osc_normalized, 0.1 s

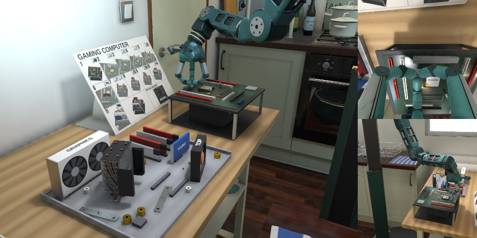R 379 -346 131, 0 0 -100, -89 -46 0, 7, tips 0 -11 136, 11 6 136, -10 6 136. Base. Camera 431 759 488, 0 -91 -41, -100 0 0

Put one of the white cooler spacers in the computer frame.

[0.000, 0.000, -0.039, 0.000, 0.000, 0.000, 1.00, 0.000, 0.000, 0.000, 0.000, 0.000, 0.000, 0.000, 0.000, 0.000, 0.000, 0.000, 0.000]
